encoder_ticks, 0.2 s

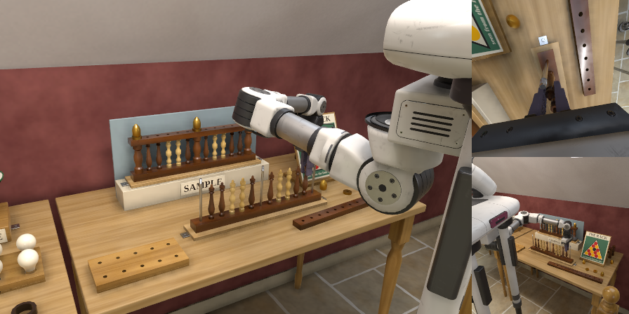R joints 4 100 100 89 80 80 21, 616 -416 126, 0 0 -100, -92 39 0, 16. Torso joints 632. Base. Camera 81 684 635, 56 -74 -36, -79 -61 3
2096,3181,3189,3066,2962,2961,2287,16,632,0,0,2048

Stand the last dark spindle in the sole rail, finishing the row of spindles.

2096,3178,3193,3067,2966,2957,2286,0,632,0,0,2048
